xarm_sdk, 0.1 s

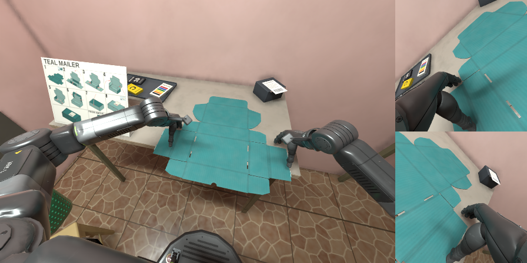R 506 -219 836, -9 -2 -100, 97 25 -9, 96, tips 15 -12 123, 22 104 124, 4 103 126, -13 107 122, -28 104 102. L 493 227 836, -9 1 -100, -100 -1 9, 96, tips 15 12 123, 22 -104 125, 5 -102 126, -13 -107 122, -28 -104 102. Base. Head 14 46. Camera 100 20 1355, 63 17 -76, 24 -97 -1
right.set_servo_cartesian([505.7, -219.2, 836.1, -175.0, -0.3, 104.3])
right.set_gripper_position(850)
right.move_thumb(15.1, -12.2, 123.0)
right.move_index(21.7, 104.5, 124.3)
right.move_middle(4.0, 103.4, 125.9)
right.move_ring(-12.5, 106.7, 121.6)
right.move_little(-28.1, 104.4, 102.2)
left.set_servo_cartesian([492.6, 226.7, 835.7, 174.6, 0.4, -89.3])
left.set_gripper_position(850)
left.move_thumb(15.0, 12.1, 123.0)
left.move_index(22.1, -104.4, 124.7)
left.move_middle(4.8, -102.5, 126.3)
left.move_ring(-12.5, -106.7, 121.6)
left.move_little(-28.1, -104.4, 102.2)
base.move(0.0, 0.0, 0.0)
head.move(14.0, 45.9)

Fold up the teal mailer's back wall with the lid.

right.set_servo_cartesian([516.6, -233.5, 844.8, -177.0, -0.9, 112.7])
right.move_thumb(14.9, -12.0, 123.1)
right.move_index(21.2, 105.6, 124.3)
right.move_middle(4.0, 105.9, 125.1)
right.move_ring(-12.6, 106.7, 121.6)
right.move_little(-28.2, 104.3, 102.2)
left.set_servo_cartesian([470.6, 212.1, 849.1, 176.5, 0.1, -97.6])
left.move_thumb(15.1, 12.0, 123.1)
left.move_index(21.1, -105.6, 123.7)
left.move_middle(3.8, -105.7, 125.3)
left.move_ring(-12.5, -106.9, 121.5)
base.move(0.1, 0.0, 0.0)
head.move(13.9, 45.8)
